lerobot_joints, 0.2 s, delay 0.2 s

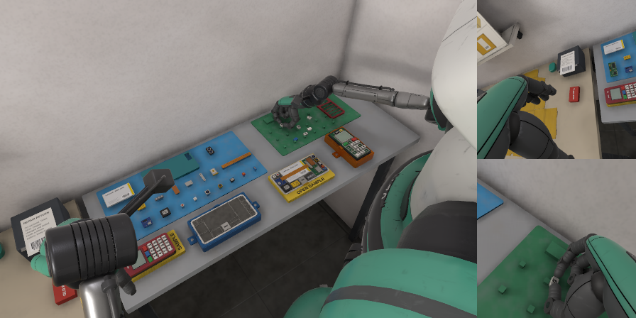R joints 5 45 -9 75 52 -37 12, 488 -445 7, 7 21 -98, 96 -27 1, 2, tips 18 34 106, 19 58 108, 6 44 68, -10 40 60, -21 40 54. L joints 19 52 0 134 49 -99 34, 415 274 340, 0 0 -100, -100 0 0, 96, tips 15 12 123, 21 -106 124, 4 -106 125, -12 -107 122, -28 -104 102. Torso joints 341. Base. Camera 116 328 812, 39 -53 -75, -83 -56 -3
{"right_j1.pos": 5.0, "right_j2.pos": 45.3, "right_j3.pos": -9.2, "right_j4.pos": 74.9, "right_j5.pos": 52.3, "right_j6.pos": -36.7, "right_j7.pos": 12.2, "right_grip.pos": 2, "right_thumb_x.pos": 17.7, "right_thumb_y.pos": 33.7, "right_thumb_z.pos": 106.1, "right_index_x.pos": 19.0, "right_index_y.pos": 58.2, "right_index_z.pos": 108.3, "right_middle_x.pos": 6.3, "right_middle_y.pos": 43.7, "right_middle_z.pos": 67.8, "right_ring_x.pos": -9.6, "right_ring_y.pos": 40.0, "right_ring_z.pos": 60.3, "right_little_x.pos": -21.1, "right_little_y.pos": 39.7, "right_little_z.pos": 54.3, "left_j1.pos": 19.5, "left_j2.pos": 52.3, "left_j3.pos": 0.0, "left_j4.pos": 134.0, "left_j5.pos": 48.9, "left_j6.pos": -98.9, "left_j7.pos": 33.8, "left_grip.pos": 100, "left_thumb_x.pos": 15.1, "left_thumb_y.pos": 12.0, "left_thumb_z.pos": 123.1, "left_index_x.pos": 21.1, "left_index_y.pos": -105.7, "left_index_z.pos": 124.2, "left_middle_x.pos": 4.0, "left_middle_y.pos": -106.2, "left_middle_z.pos": 125.3, "left_ring_x.pos": -12.5, "left_ring_y.pos": -106.9, "left_ring_z.pos": 121.5, "left_little_x.pos": -28.1, "left_little_y.pos": -104.4, "left_little_z.pos": 102.2, "t1.pos": 341.2, "forward.pos": 0.0, "left.pos": 0.0, "turn_left.pos": 0.0}

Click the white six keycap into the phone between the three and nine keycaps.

{"right_j1.pos": -6.3, "right_j2.pos": 55.6, "right_j3.pos": -4.1, "right_j4.pos": 82.7, "right_j5.pos": 76.8, "right_j6.pos": -38.4, "right_j7.pos": -11.2, "right_grip.pos": 0, "right_thumb_x.pos": 18.2, "right_thumb_y.pos": 37.6, "right_thumb_z.pos": 103.8, "right_index_x.pos": 19.5, "right_index_y.pos": 54.0, "right_index_z.pos": 105.7, "right_middle_x.pos": 6.3, "right_middle_y.pos": 43.8, "right_middle_z.pos": 64.3, "right_ring_x.pos": -9.6, "right_ring_y.pos": 40.6, "right_ring_z.pos": 57.6, "right_little_x.pos": -21.0, "right_little_y.pos": 40.4, "right_little_z.pos": 52.6, "left_j1.pos": 19.5, "left_j2.pos": 52.3, "left_j3.pos": -0.1, "left_j4.pos": 134.0, "left_j5.pos": 48.8, "left_j6.pos": -99.0, "left_j7.pos": 33.9, "left_grip.pos": 100, "left_thumb_x.pos": 15.1, "left_thumb_y.pos": 12.0, "left_thumb_z.pos": 123.1, "left_index_x.pos": 21.1, "left_index_y.pos": -105.7, "left_index_z.pos": 124.2, "left_middle_x.pos": 4.0, "left_middle_y.pos": -106.2, "left_middle_z.pos": 125.3, "left_ring_x.pos": -12.5, "left_ring_y.pos": -106.9, "left_ring_z.pos": 121.5, "left_little_x.pos": -28.1, "left_little_y.pos": -104.4, "left_little_z.pos": 102.2, "t1.pos": 341.2, "forward.pos": 0.0, "left.pos": 0.0, "turn_left.pos": 0.0}
